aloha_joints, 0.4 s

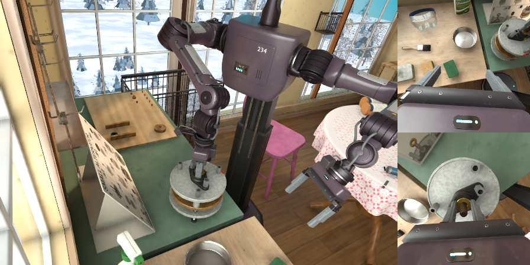R joints 102 -2 -117 78 -65 17 56, 488 51 170, 0 1 -100, -91 -43 0, 32. L joints 131 93 -131 106 -59 12 67, 492 393 259, 44 -36 -83, -64 -77 0, 110. Torso joints 864. Base. Camera 1116 415 836, -70 -43 -57, -59 80 11
[2.295, 1.625, -2.287, 1.857, -1.037, 0.213, 1.172, 1.00, 1.784, -0.029, -2.040, 1.361, -1.133, 0.304, 0.970, 0.29, 0.864, 0.000, 0.000, 0.000]

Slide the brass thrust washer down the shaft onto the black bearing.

[2.295, 1.626, -2.287, 1.856, -1.037, 0.214, 1.170, 1.00, 1.784, -0.032, -2.041, 1.357, -1.134, 0.307, 0.969, 0.42, 0.864, 0.000, 0.000, 0.000]
